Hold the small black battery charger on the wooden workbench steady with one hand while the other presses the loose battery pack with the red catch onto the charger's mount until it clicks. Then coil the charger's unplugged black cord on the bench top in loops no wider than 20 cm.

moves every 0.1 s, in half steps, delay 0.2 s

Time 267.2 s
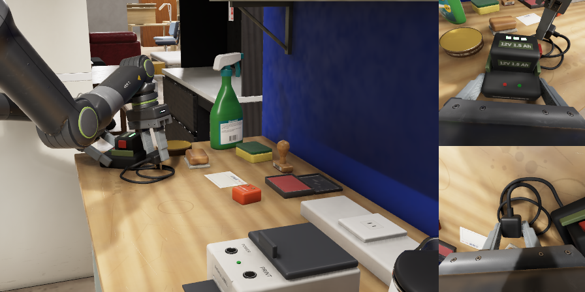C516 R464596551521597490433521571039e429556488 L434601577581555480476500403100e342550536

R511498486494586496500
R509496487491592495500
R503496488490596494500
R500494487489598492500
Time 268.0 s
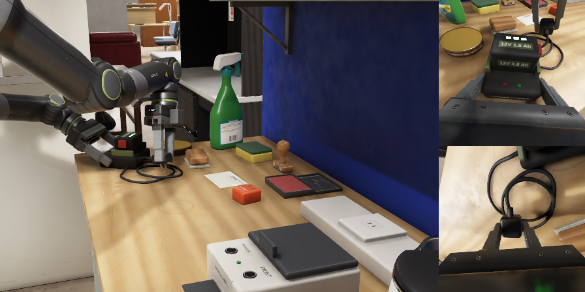C516 R466595546493593463556534575039e440537500 L434601577581555480476500403100e341550536

R494494492490558498500
R495494494495536498500
R495496494497518499500
hold
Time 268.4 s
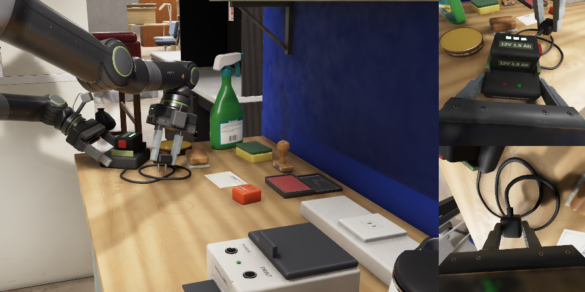C516 R466595545476590463587537533039e444530502 L434601577581555480476500403100e341550536

hold
hold
hold
hold
hold
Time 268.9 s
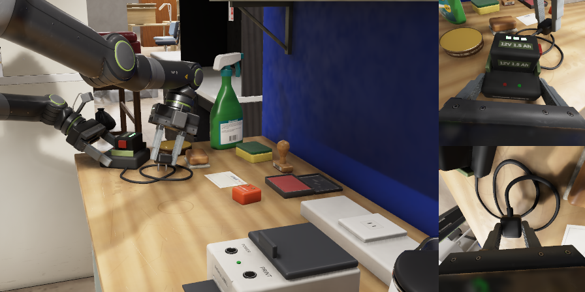C516 R466595546474589464588537528038e445529503 L434601577581555480476500403100e341550536

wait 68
R492494493501510497500
R491494495501526497500
R489496496501544497500
R488496499503562496500
R487498500502578495500
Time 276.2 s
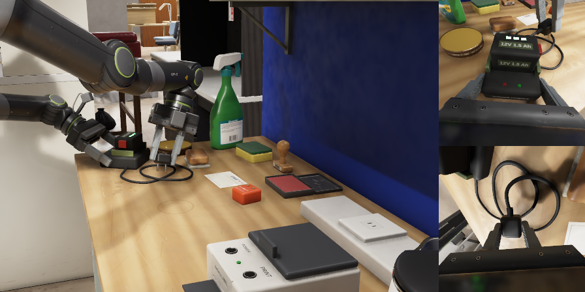C516 R465595546471590468592536516038e446534499 L434601577581555480476500403100e341550536

R488496503502590495500
R488496508500594496500
R488498512500594496500
R487498515499592494500
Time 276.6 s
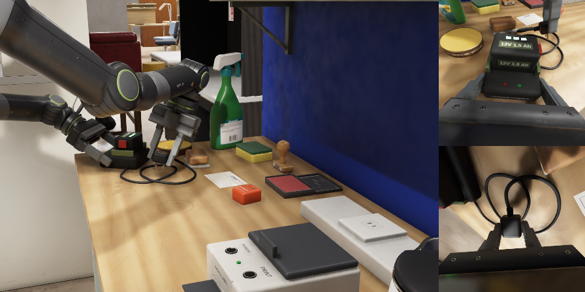C516 R464595547462592491586532459038e449546486 L434601577581555480476500403100e341550536

R489498514497590495500
R491498518498590496500
R490500520497590495500
R490500520497588495500
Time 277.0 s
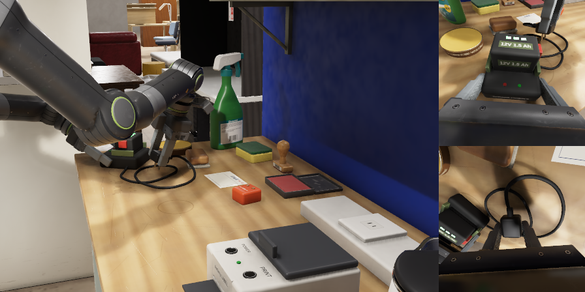C516 R462595550468594516539528412038e446555476 L434601577581555480476500403100e342550536

R492498520496586495500
R493498519494586496500
R494500516494582496500
R495502513496572497500
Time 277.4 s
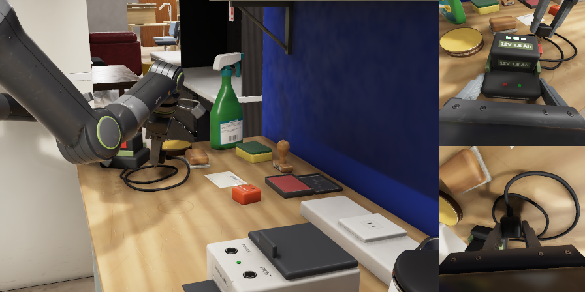C516 R461595555487595528476524406038e438561474 L434601577581555480476500403100e342550536

R494502512497560499500
R495506509497546499500
R496508506497534499500
R497506504498524501500
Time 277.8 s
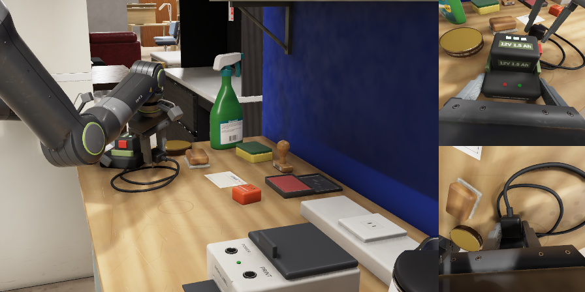C516 R460596558503596527433522430038e432562477 L434601577581555480476500403100e342550536

R496506502500518500500
R498504501500512500500
R497502499500506500500
R497498499500504500500
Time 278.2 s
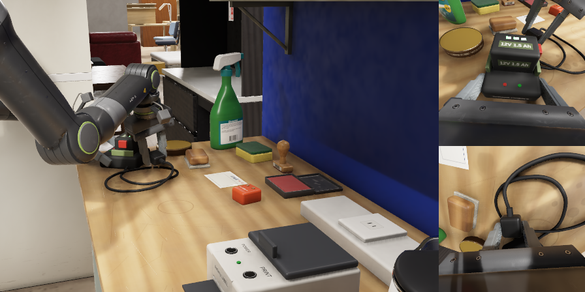C516 R460598560508596525421521442039e430562479 L434601577581555480476500403100e342550536

R497498499
hold
hold
hold
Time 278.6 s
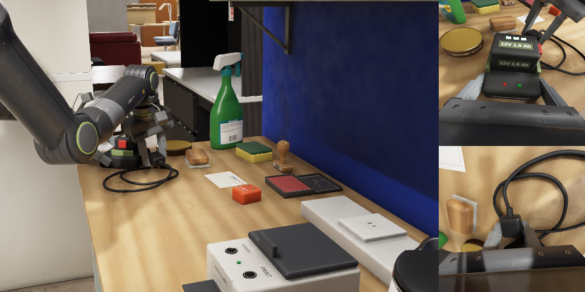C516 R460599560508597525420521444039e430562479 L434601577581555480476500403100e342550536

hold
R499498498
hold
R499498498
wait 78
R497494499504496500500
R496492500510492497500
R495490498518486496500
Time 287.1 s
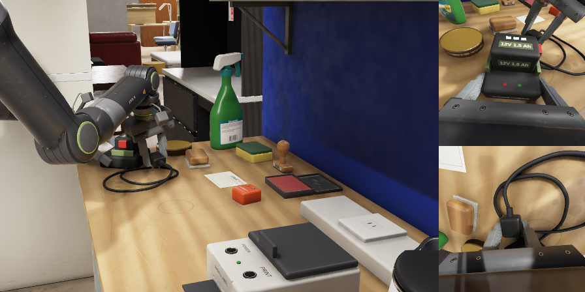C516 R460599560508596525420521444038e430562478 L434601577581555480476500403100e342550536

R493488499526476494500
R491488500533464495500
R487488502537454498500
R488490499534442502500
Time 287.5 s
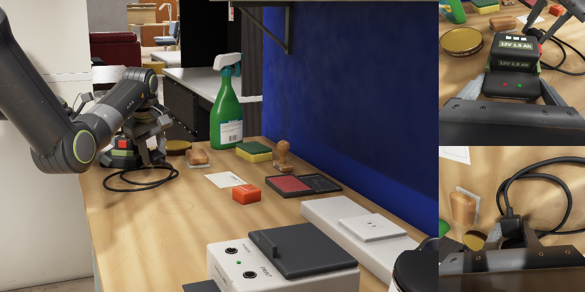C516 R459597560506591541430533437038e430567469 L434601577581555480476500403100e342550536

R487492495530432503500
R488494493521424503500
R489496490512420503500
R489494490508418503500
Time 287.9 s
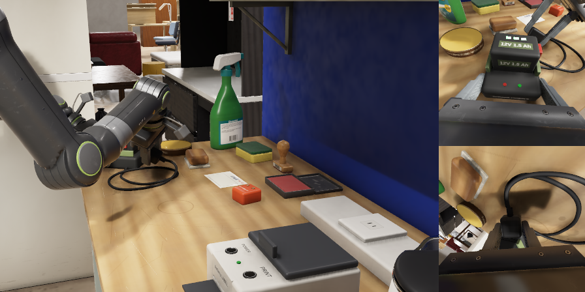C516 R457596560481578559464550422038e439566461 L434601577581555480476500403100e341550536

R490494489505422502500
R493496490502440499500
R495496494499462498500
R497498499494494492500
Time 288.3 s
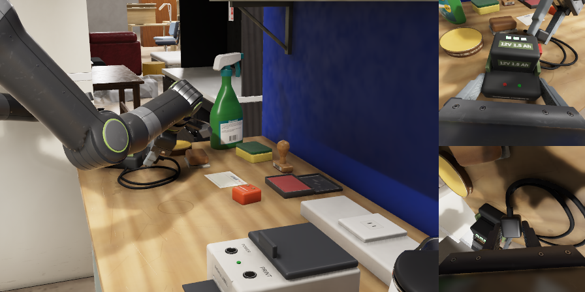C516 R455595558448574542512555417038e448556471 L434601577581555480476500403100e341550536

R501500506489526485500
R503502510482552484500
R505502511477566484500
R506500513474572483500
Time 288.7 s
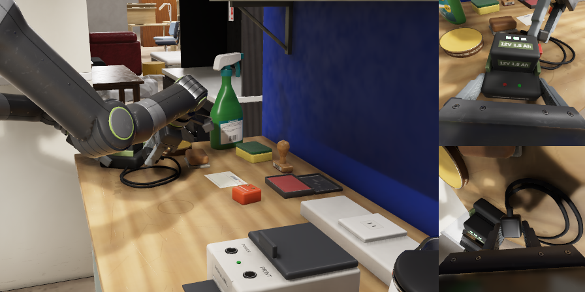C516 R456595558455581538512548413038e445558472 L434601577581555480476500403100e341550536

R505502511473572486500
R505504511475564490500
R506504508479556492500
R503506507483544497500
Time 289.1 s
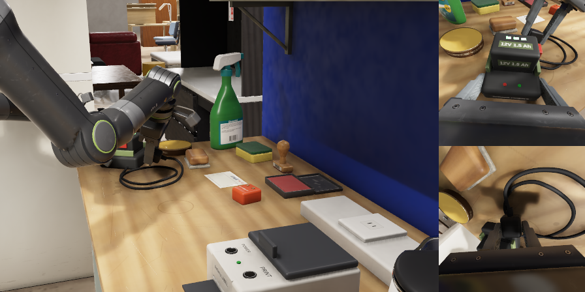C516 R458597561486592537467531411038e436561475 L434601577581555480476500403100e342550536

R501506506488530499500
R500504504493520499500
R497502504498514501500
R499500503500508500500
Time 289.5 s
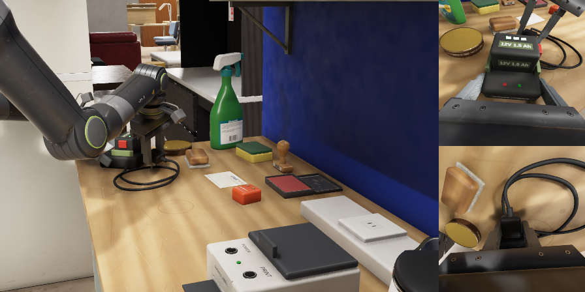C516 R459598563497596528442522421038e433559481 L434601577581555480476500403100e342550536

R499500503
hold
R497498499500500500500
hold
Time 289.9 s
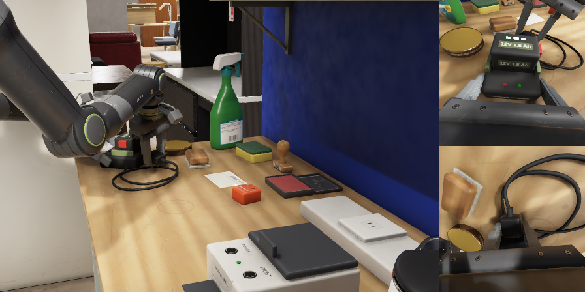C516 R459599564499596527438521424038e433559481 L434601577581555480476500403100e342550536

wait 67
R497498499500500500510
R497498499500500500509
hold
hold
hold
hold
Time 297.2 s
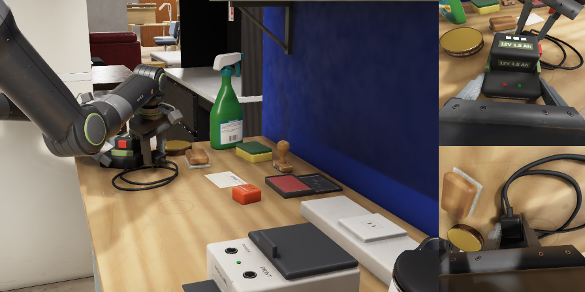C516 R459599564499596527438521424048e433559481 L434601577581555480476500403100e341550536

hold
hold
hold
hold
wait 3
